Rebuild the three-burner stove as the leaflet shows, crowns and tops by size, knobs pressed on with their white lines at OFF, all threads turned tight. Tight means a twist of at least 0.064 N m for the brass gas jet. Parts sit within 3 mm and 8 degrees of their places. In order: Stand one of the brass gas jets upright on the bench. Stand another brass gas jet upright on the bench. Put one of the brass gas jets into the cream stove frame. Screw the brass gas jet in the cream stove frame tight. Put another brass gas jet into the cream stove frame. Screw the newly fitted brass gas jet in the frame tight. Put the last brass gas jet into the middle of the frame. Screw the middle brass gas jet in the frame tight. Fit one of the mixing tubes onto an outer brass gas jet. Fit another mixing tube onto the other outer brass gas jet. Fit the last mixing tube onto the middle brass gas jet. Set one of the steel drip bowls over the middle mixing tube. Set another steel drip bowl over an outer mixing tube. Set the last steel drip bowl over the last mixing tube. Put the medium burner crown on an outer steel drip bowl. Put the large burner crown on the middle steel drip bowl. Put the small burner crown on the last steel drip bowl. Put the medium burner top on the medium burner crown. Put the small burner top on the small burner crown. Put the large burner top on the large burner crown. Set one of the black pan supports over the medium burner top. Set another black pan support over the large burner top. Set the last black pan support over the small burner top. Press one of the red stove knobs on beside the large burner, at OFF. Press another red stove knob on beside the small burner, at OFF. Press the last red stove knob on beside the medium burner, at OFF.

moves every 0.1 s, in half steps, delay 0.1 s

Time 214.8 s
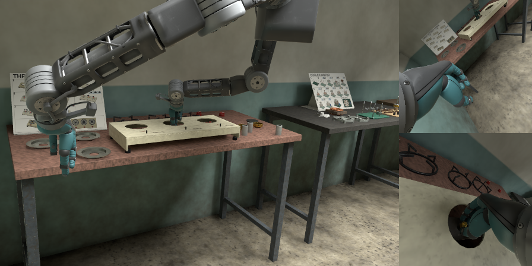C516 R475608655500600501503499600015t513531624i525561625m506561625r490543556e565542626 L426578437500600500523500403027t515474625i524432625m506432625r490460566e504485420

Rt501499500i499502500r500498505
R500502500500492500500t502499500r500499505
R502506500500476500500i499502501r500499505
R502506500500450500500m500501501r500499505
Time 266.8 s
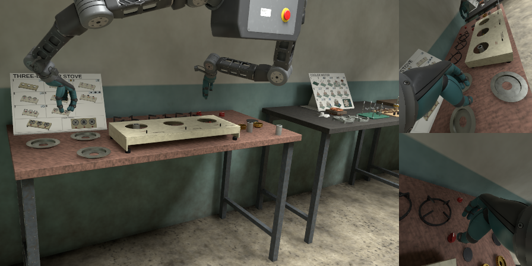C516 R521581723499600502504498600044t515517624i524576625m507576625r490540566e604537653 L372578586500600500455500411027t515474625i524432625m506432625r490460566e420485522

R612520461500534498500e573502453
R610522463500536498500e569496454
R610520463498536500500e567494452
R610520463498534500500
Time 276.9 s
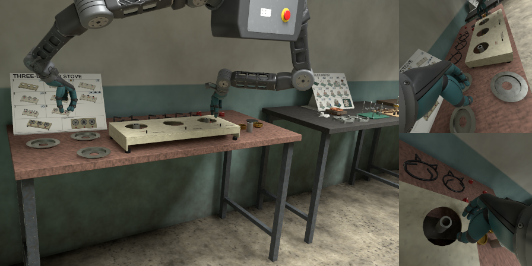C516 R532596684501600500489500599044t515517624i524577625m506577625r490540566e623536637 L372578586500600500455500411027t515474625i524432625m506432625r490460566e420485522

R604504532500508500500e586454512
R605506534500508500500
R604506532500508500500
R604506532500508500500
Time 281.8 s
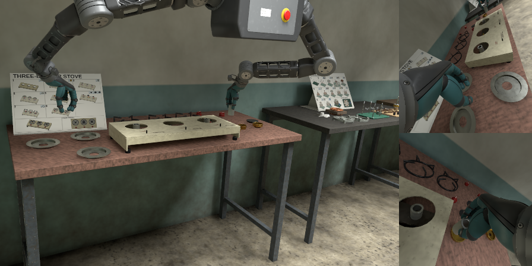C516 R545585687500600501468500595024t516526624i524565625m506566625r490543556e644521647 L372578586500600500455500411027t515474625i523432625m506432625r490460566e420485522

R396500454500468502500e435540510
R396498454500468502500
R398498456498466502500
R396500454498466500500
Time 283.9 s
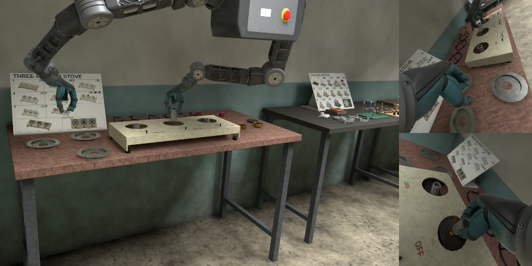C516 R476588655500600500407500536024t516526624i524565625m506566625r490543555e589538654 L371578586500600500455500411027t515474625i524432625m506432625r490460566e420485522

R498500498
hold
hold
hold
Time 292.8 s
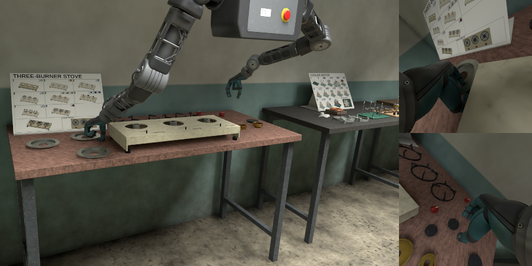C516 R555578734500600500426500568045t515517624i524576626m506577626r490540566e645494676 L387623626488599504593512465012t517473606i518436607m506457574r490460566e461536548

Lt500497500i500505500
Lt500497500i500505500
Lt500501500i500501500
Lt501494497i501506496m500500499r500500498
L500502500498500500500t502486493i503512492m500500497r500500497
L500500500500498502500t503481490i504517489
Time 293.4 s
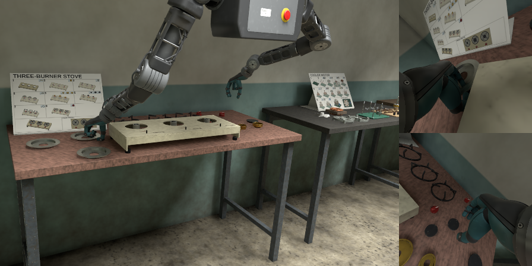C516 R555578734500600500426500568045t515517624i524576626m506577626r490540566e645494676 L387623626488599505593513465007t517471606i518440608m506457574r490460566e461536548

L500496500505498511500t502482491m500500497r500500497
L502494498511498521500t501485492i501511496m500500497r500500497
L504490498515500528500m500500497e530512484
L502486498518500532500t501485492i502511495m500500497r500500497
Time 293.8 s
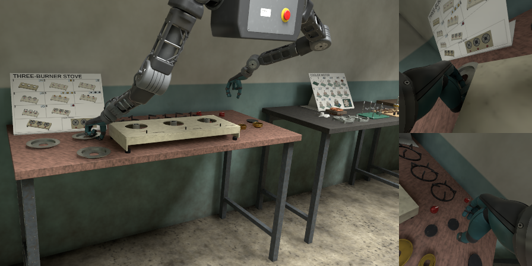C516 R555578734500600500426500568045t515517624i524576626m506577626r490540566e645494676 L387622626481598507592520466000t518463604i520449602m506457570r490460562e464538547

L500486498518500532500t502485491i502513493m500500497
L502480500518498530500t502484490i503514492m500500497r500499497
L502448502513500521500
L500414502t502483489i503515491m500500497r500499498
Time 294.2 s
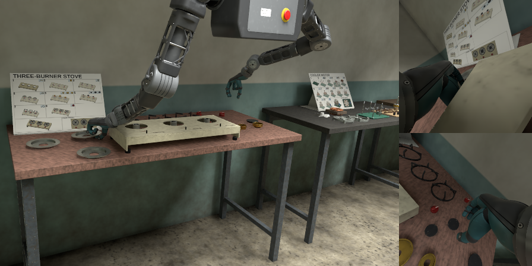C516 R555578734500600500426500568045t515517624i524576626m506577626r490540566e645494676 L386619626461590518585543470000t518462606i520449605m506456566r490459559e470540545

L506394501
L523396505500502500500i503515490m500499498r500499498
L556420510500512500500
L582448514500524500500
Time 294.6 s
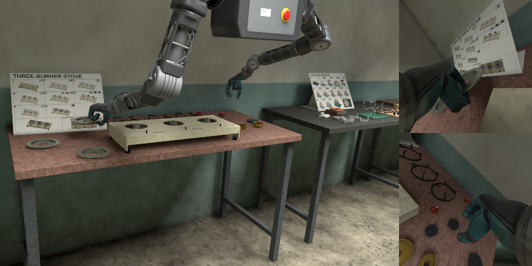C516 R555578734500600500426500568045t515517624i524576626m506577626r490540566e645494676 L388600627457588521583547471000t518462606i520449606m506456564r490458557e473540535

L603478518500530500500e518492446
L607492520500528500500e519494455
L609500521500528500500e524494465
L609502519500528500500e525494469
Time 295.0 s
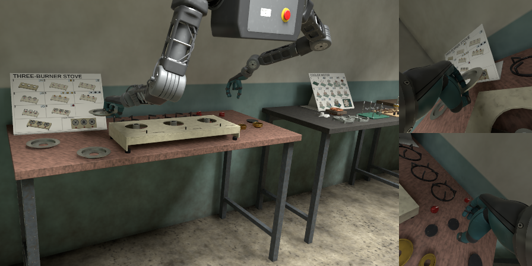C516 R555578734500600500426500568045t515517624i524576626m506577626r490540566e645494676 L407593630462588527577547457000t518462606i520449606m506456563r490458556e477539525

L609502519500528500500e523494473
L607500520502528500500e519496476
L607500522502528500500t502483489i503515489r500499500e518496480
L607500522500528500500e516496482
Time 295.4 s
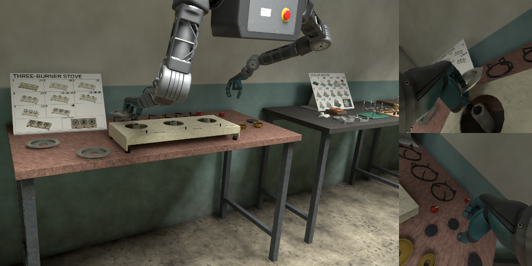C516 R555578734500600500426500568045t515517624i524576626m506577626r490540566e645494676 L432594636469588535566547441000t518462606i520449606m506456563r490458556e483537518

L607500522500528500500e515498488
L609500519500528500500e513498488
L609500519500528500500
L607500522500528500500
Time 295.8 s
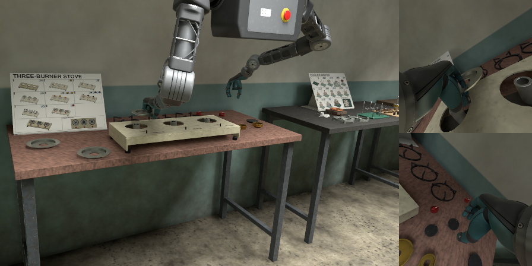C516 R555578734500600500426500568045t515517624i524576626m506577626r490540566e645494676 L454594640475588540553547429000t518462606i520449606m506456563r490457556e486537516

L605502522502528500500
L601506518502528498500
L574522511500528498500t502483490i503516488
L539532507500526500500e479500509
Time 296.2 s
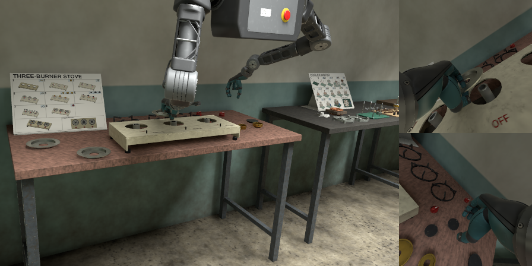C516 R555578734500600500426500568045t515517624i524576626m506577626r490540566e645494676 L472595644483588544541547422000t518462606i520449606m506456563r490457556e488537517

L512528503500516500500e479500507
hold
hold
hold
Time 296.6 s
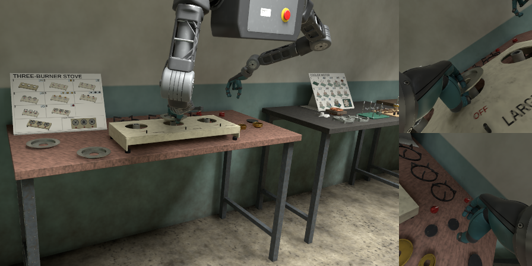C516 R555578734500600500426500568045t515517624i524576626m506577626r490540566e645494676 L478599645488588545531547417000t518462606i520450606m506456563r490457556e485538518

hold
hold
L500508500494500499500
L500518500488500497500
L498520502485500496500
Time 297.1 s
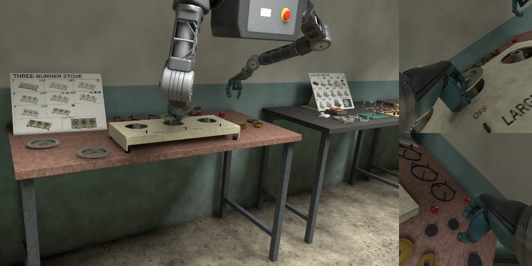C516 R555578734500600500426500568045t515517624i524576626m506577626r490540566e645494676 L478600645489589544532545417000t518462606i520450606m506456563r490457556e484538518

L498516504485500496500t502487493i503512491
L498510502487500495500t501496498i501505497
L500504500490500497500t500501500i500499500
L500502496492500497500t500503500i500497500
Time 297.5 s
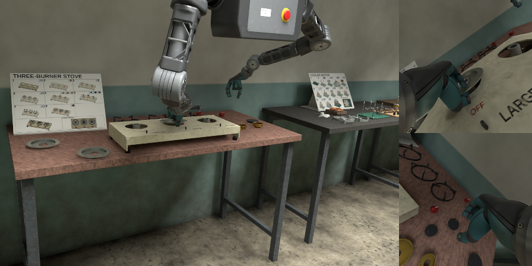C516 R555578734500600500426500568045t515517624i524576626m506577626r490540566e645494676 L478603645491593535533536413000t518463606i520450606m506456563r490457556e478538522

L502502496494500499500t500505500i499495500
L502502496494500497500t499515500i497481500m500501505r500502504
L504502498494500497500t499517500i497480501m500500506r500503506
L502506496494502497500t499517500i498487501m500500506r500502507
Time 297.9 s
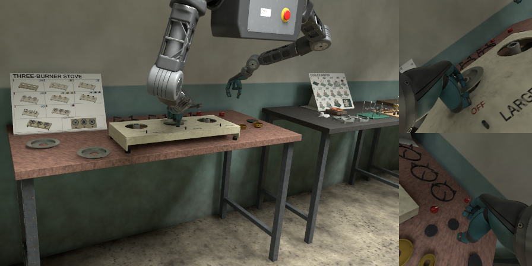C516 R555578734500600500426500568045t515517624i524576626m506577626r490540566e645494676 L478603645493595531534531411003t517467606i519442606m506456564r490457556e475537523

L501510494494500499500t499514500m500500506r500501506
L501508492492500499500t501510499m500501505r500500504
L503506492492500499500r500500503
L503502490t501505499m500500502
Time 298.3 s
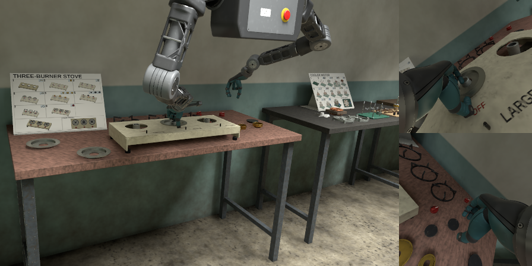C516 R555578734500600500426500568045t515517624i524576626m506577626r490540566e645494676 L478603644495596526534526410024t516482606i517429607m506457572r490460564e472537524

L505494487498500498500t501503499
L505480487498500498500t501501499
L503468492498500498500t500496499
L501456494496500498500t500493499
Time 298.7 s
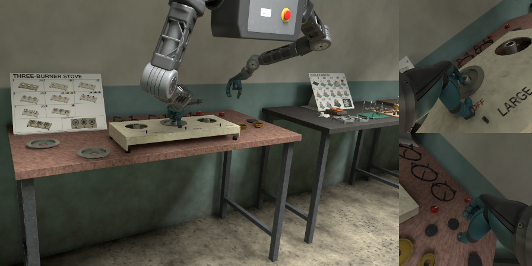C516 R555578734500600500426500568045t515517624i524576626m506577626r490540566e645494676 L479601642496597522534522409026t518484607i517429607m506457574r490459566e469536522

L503454494496500498500
L502468496t499496500
hold
hold
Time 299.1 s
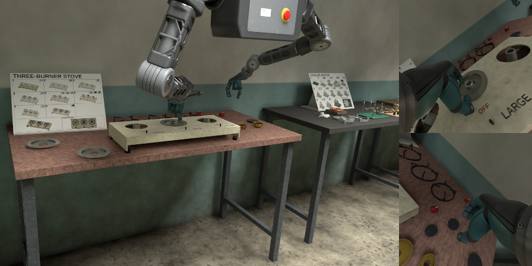C516 R555578734500600500426500568045t515517624i524576626m506577626r490540566e645494676 L479594641497598521534520408020t517478606i517429607m506457574r490459566e467535521

hold
hold
L475500493498492498500t500505500i499495500e489494495
L446502482498484498500e484490486
L414504472498476500500e483484478
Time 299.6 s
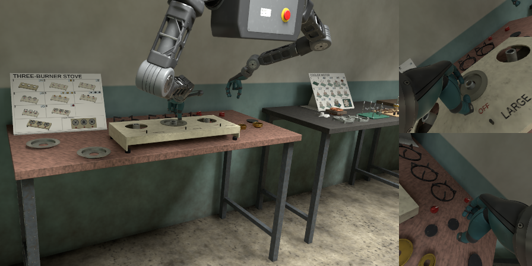C516 R555578734500600500426500568045t515517624i524576626m506577626r490540566e645494676 L478594640497598520536520409020t517478606i517429607m506457574r490459566e467534521

L403508463498472500500e489484473
L395508462498468500500e489484475
L391508463498468500500e487486479
L391508463498468500500e488486483
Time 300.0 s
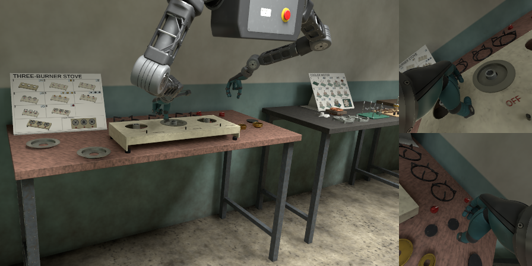C516 R555578734500600500426500568045t515517624i524576626m506577626r490540566e645494676 L460595634494598518552518417026t517482606i516424607m506457574r490459566e464531516

L393508462498468500500e488488487
L393508462496468500500
L391506463496468500500
L391506464498468500500
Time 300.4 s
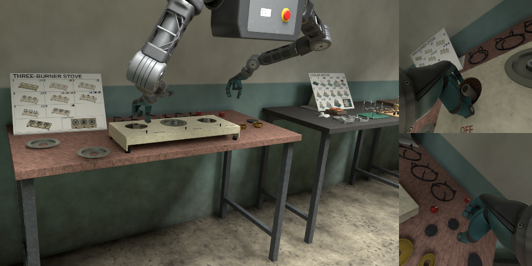C516 R555578734500600500426500568045t515517624i524576626m506577626r490540566e645494676 L438596626490598515569517430027t517482606i516424607m506457574r490459566e461528513

L393508462498468500500
L393508462498468500500e485494506
L391506463498468500500e481494510
L391506463498468500500e482496514
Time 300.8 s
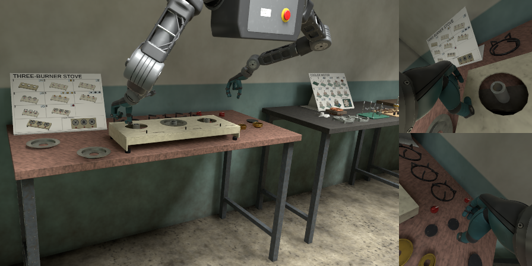C516 R555578734500600500426500568045t515517624i524576626m506577626r490540566e645494676 L416598618488599511583516447027t517482606i516424607m506457574r490459566e459527513

L393508464498468500500e482500520
L393508464498468498500
L391506463498468498500
L391506463498468498500
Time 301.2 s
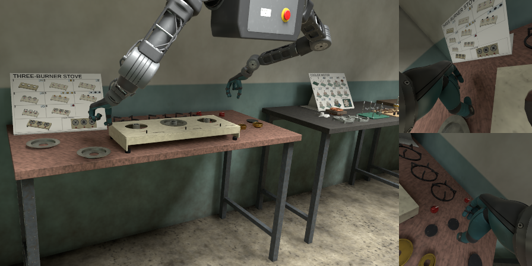C516 R555578734500600500426500568045t515517624i524576626m506577626r490540566e645494676 L395599610487599507593515466027t517482606i516424607m506457574r490459566e455527517

L393508462498470500500
L393508464498470500500
L391508464498468500500
L400520468498466498500e471500566
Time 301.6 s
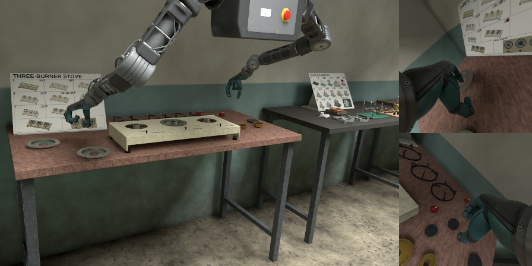C516 R555578734500600500426500568045t515517624i524576626m506577626r490540566e645494676 L373601602487599503598514487027t517482606i516424607m506457574r490459566e451527524

L414534472498464498500e475500577
L443550480498468500500
L473554491498476500500
L496538498498486500500
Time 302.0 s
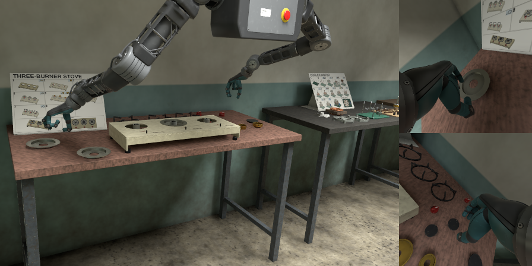C516 R555578734500600500426500568045t515517624i524576626m506577626r490540566e645494676 L355608596488599499599512512027t517482606i516424607m506457574r490459566e446528542

R500500500 L500514500
hold
hold
hold
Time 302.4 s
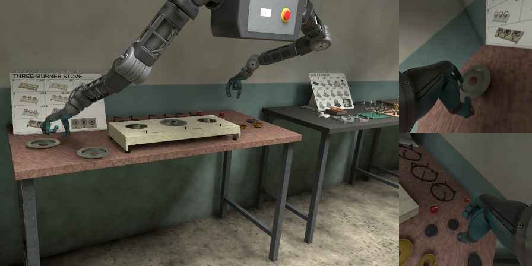C516 R555578734500600500426500568045t515517624i524576626m506577626r490540566e645494676 L355611595488599498598512516027t517482606i516424607m506457574r490459566e446528544

L499516508
L498532514
L498542518
L498540514500500502500
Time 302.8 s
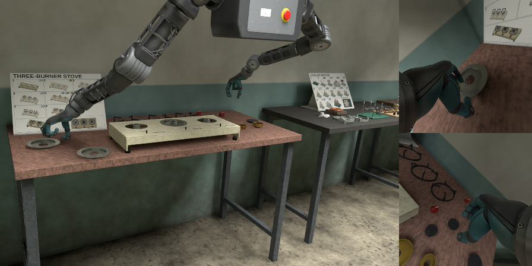C516 R555578734500600500426500568045t515517624i524576626m506577626r490540566e645494676 L355616597488599498598512516027t517482606i516424607m506457574r490459566e446528548

L497536508
L498532504
hold
L500506500
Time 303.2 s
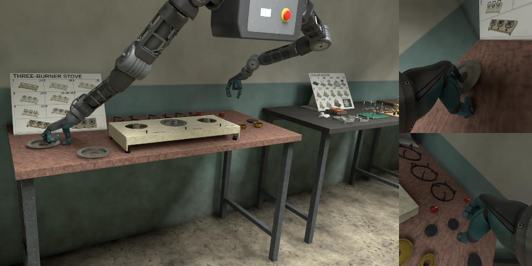C516 R555578734500600500426500568045t515517624i524576626m506577626r490540566e645494676 L354622599487599498598513516027t516482606i516424607m506457574r490459566e445526558

hold
Lt500496500i500505500
hold
hold
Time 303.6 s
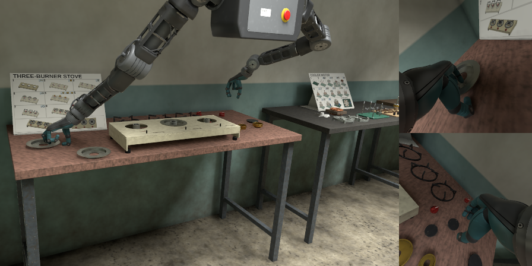C516 R555578734500600500426500568045t515517624i524576626m506577626r490540566e645494676 L354622599488599498598513516024t516481606i516427607m506457574r490459566e445526559

Lt501497500i501505500
Li501505500
L500502498
Lt499504501i500505501
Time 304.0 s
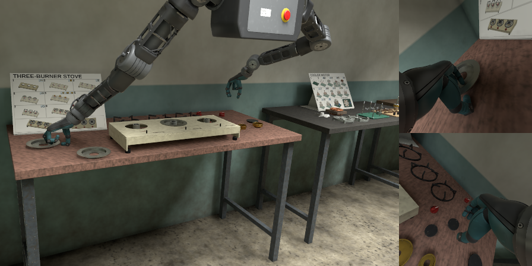C516 R555578734500600500426500568045t515517624i524576626m506577626r490540566e645494676 L354623599488599498598513516018t517477606i518433607m506457574r490459566e445526560

Li500504501
Li500505500
Lt500502501i501506500
Li501506500
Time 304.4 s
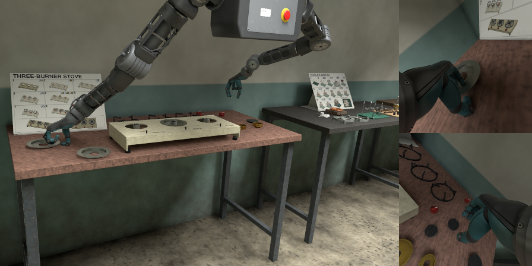C516 R555578734500600500426500568045t515517624i524576626m506577626r490540566e645494676 L354623599487599498598513516018t516480606i518438608m506457574r490459566e445526560

Li501505500
Li500506500
Lt500499500i500502499
Lt501493499i501506496m500500498r500500498
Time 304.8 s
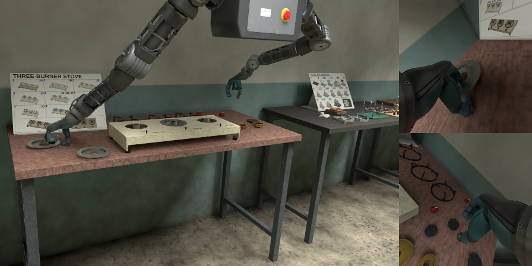C516 R555578734500600500426500568045t515517624i524576626m506577626r490540566e645494676 L354622599487599498598513516015t516480606i518444608m506457574r490459566e445526560

Lt501486496i502511492m500500497r500500497
Lt502482494i503515489m500500497
Lm500500497r500500497
L502500500500500502500t502485494i501512496m500500497r500500497
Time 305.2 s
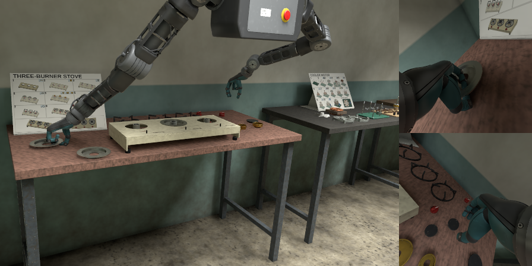C516 R555578734500600500426500568045t515517624i524576626m506577626r490540566e645494676 L354623599487599498598513516000t517468604i521454601m506457571r490459563e445526560

L502496500501500512500t502486494m500500497
L502492498499500524500t501485493i502513495m500500497r500500497
L502490498500500532500t502484490i503514491m500500497
L502488500500498538500m500500497r500499497
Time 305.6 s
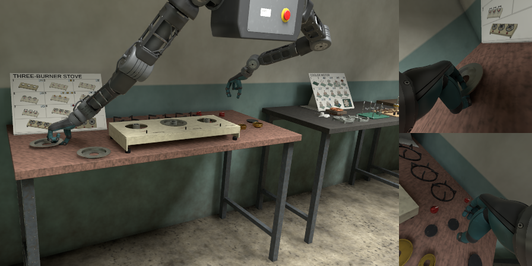C516 R555578734500600500426500568045t515517624i524576626m506577626r490540566e645494676 L354621599476597497596524515000t517466607i520453605m506456567r490459560e447527557

L502484498500498538500i504515488m500500497
L502474502500500534500
L500450502501500522500t501486491m500499498r500499498
L500424500
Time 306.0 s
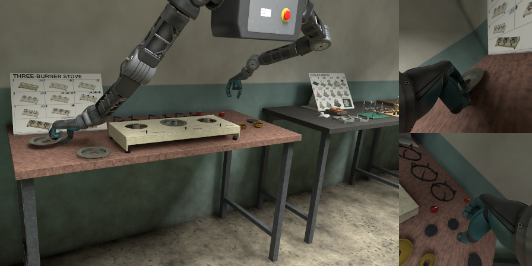C516 R555578734500600500426500568045t515517624i524576626m506577626r490540566e645494676 L354617599454589497587546516000t518465606i520453606m507456564r490458557e450530556

L506406501500500502500
L521402508500504500500e500496415
L547418519500512500500i504516487r500499500e503494421
L572444530500524500500e511494424
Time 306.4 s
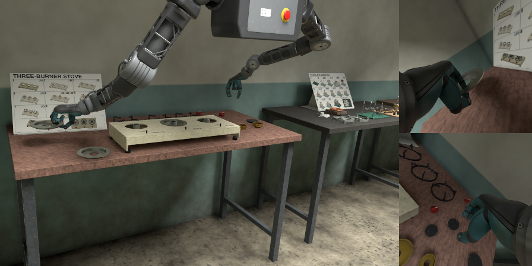C516 R555578734500600500426500568045t515517624i524576626m506577626r490540566e645494676 L358597600452588499587548514000t518465606i520453606m507455563r490457556e451530536

L595474537500532500500e518498433
L606490542500536500500
L606498542500536500500
L606500542500534500500
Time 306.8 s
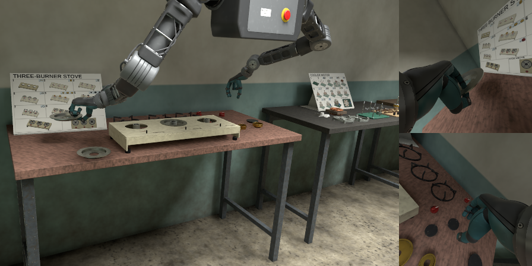C516 R555578734500600500426500568045t515517624i524576626m506577626r490540566e645494676 L375593608453588508588547496000t518465606i520453606m507455563r490457556e454530526

L606502544500534500500e515498470
L608502544500534500500e511496475
L606500544500534500500t501487492i504516486
L606500544500534500500
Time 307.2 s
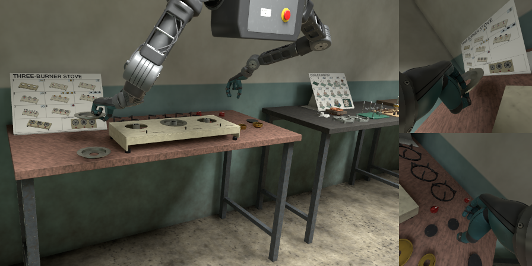C516 R555578734500600500426500568045t515517624i524576626m506577626r490540566e645494676 L396594617456588518584547475000t518465606i520453606m507455563r490457556e458530520

L606500544502534500500
L606500542502536500500i504517485e507500489
L606500542500536500500e505500493
L604500544500534500500e506502499
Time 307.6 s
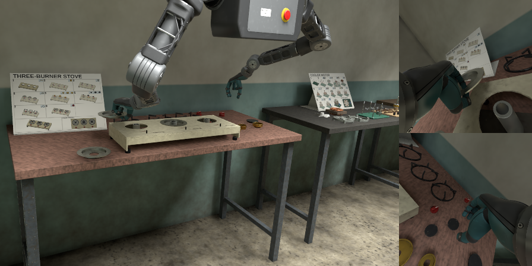C516 R555578734500600500426500568045t515517624i524576626m506577626r490540566e645494676 L418594626462588528576548456000t518465606i520453606m507455563r490457556e461530517

L606500546500534498500e509506505
L606500544500534498500e507508507
L604498544500534500500e507508511
L604498544502534500500
